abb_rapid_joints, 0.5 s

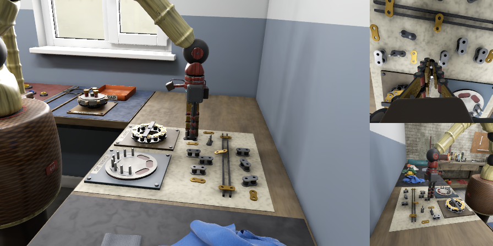R joints -14 29 27 80 0 43 1, 655 154 872, 0 0 -100, 22 -98 0, 6. Torso joints 208. Base. Camera 749 -735 1261, -13 92 -37, 99 15 4
MoveAbsJ [-13.7,29.4,27.0,79.7,0.0,43.4,1.2], vmax, fine, tool0;
g_MoveTo 6.1;
Set_torso [208.2];
Set_base [0.0,0.0,0.0];

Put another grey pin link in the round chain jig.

MoveAbsJ [-7.2,17.7,32.2,94.2,1.8,38.7,17.6], vmax, fine, tool0;
g_MoveTo 0.2;
